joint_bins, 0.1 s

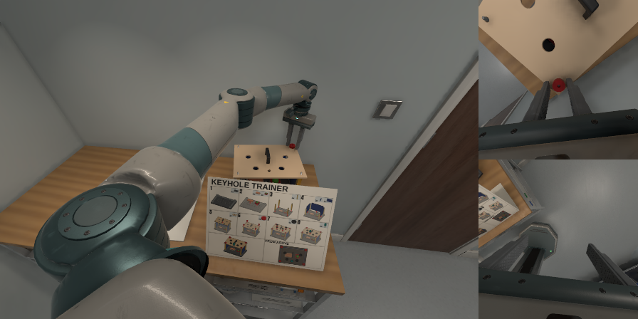R joints 130 48 -98 116 -57 97 -111, 466 -234 502, 0 0 -100, 0 -100 0, 128. L joints 86 33 -91 43 -90 85 -161, 788 419 188, 0 0 -100, -16 99 0, 36. Torso joints 840. Base. Head 47 41. Camera 114 62 723, 51 56 -66, 74 -68 0

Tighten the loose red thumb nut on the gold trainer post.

128 128 128 128 128 128 128 255 128 127 128 127 128 128 134 72 128 128 128 128 128 128
